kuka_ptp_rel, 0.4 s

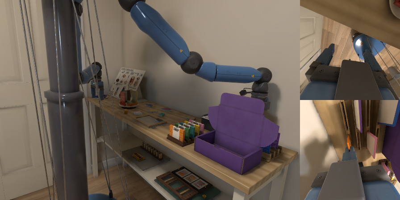R joints 53 39 48 0 -87 55, 422 -677 939, 0 0 -100, -95 32 0, 3. L joints 29 -9 112 0 -104 -35, 343 360 922, 0 0 -100, -10 -99 0, 94. Torso joints 806. Base. Camera -573 -799 1253, 78 58 -23, 60 -80 2

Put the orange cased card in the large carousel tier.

R: PTP_REL {A1 -0.53, A2 -1.84, A3 9.74, A4 0.22, A5 -7.77, A6 -0.21}
R: GRIP(0.4)
